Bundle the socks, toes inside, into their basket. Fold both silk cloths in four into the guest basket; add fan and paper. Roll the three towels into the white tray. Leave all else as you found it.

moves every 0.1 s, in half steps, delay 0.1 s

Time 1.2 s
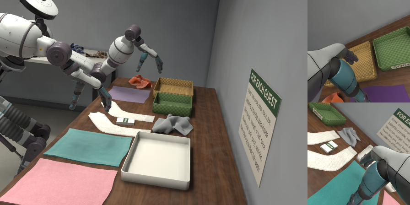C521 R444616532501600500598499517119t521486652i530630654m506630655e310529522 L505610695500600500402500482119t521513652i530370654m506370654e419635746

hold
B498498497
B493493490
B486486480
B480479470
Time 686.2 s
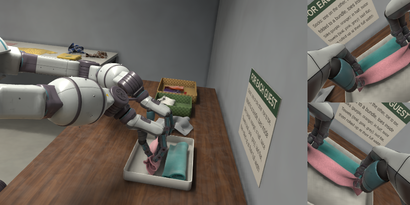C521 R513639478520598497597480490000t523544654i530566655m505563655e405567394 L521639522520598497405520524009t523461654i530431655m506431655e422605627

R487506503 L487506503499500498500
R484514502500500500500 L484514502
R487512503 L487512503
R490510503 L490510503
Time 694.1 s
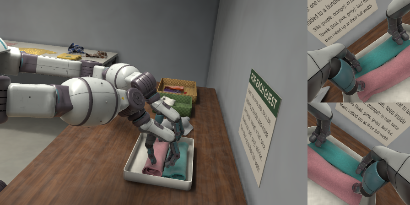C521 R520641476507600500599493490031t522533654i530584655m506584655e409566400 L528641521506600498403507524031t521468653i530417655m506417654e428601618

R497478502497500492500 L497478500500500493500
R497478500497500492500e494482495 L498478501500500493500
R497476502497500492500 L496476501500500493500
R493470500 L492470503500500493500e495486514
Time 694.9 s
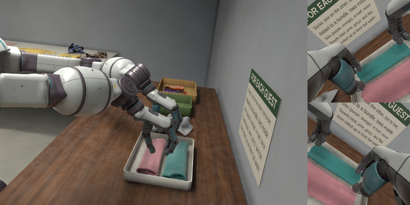C521 R518628477516599497598484490031t522533654i530584655m506584655e405559397 L525628522516599497404516524031t521468653i530417655m506417654e426597623

R487464503500500497500e490476493 L488464504
R491474502e494478499 L492476503
Re497490500
L499502498
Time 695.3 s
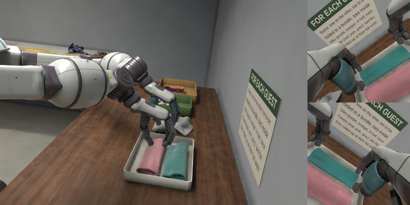C521 R515622477517598497598483490031t522533654i530584655m506584655e404556396 L524623523517598497404517524031t521468653i530417655m506417654e425595624

hold
hold
R500498500
R500496500 L498498501
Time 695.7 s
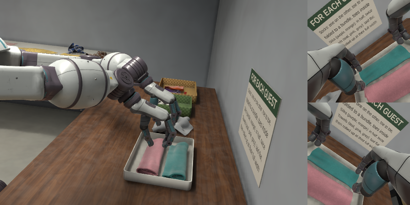C521 R516623477517599497598483490031t522533654i530584655m506584655e404556395 L524623522517599497404517524031t521468653i530417655m506417654e425595624

L500498500
hold
R500500500
hold
hold
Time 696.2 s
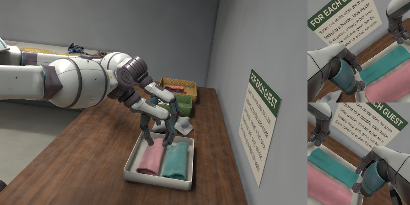C521 R516622477517599497598483490031t522533654i530584655m506584655e404556396 L524623522517599497404517524031t521468653i530417655m506417654e425595624

R494510502500500503500t500497500i500502500m500502500 L494510502500500503500t500504500i500496500m500496500
R491522504500500507500t500494500i500506500m500506500 L490522503500500507500t500507500i500492500m500492500
R488530504502500509500t500490500i500509500m500509500 L488530504502500509500t500510500i500489500m500489500
R489528506502500509500t500489500i500511500m500511500 L490528503502500509500t500511500i500489500m500489500
R488528504502500509500t500488500i500511500m500511500 L488526501502500509500t500512500i500489500m500489500e500500500
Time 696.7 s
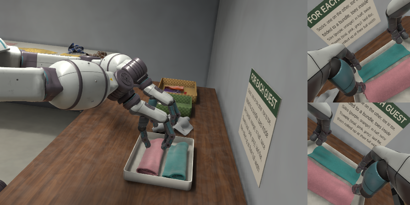C521 R514627478513599498599487490044t521526654i530590655m506591655e404558396 L522627523513599498404513524047t521475653i530408655m506408654e425597624

R488526504502500509500t500488500i500511500m500511500 L487526503502500509500t500512500i500489500m500489500
R488526504502500509500t500491500i500509500m500509500 L488526504502500509500
R489528506500500507500 L488528504502500509500
R491530504500500507500e505508504 L491526502500500507500
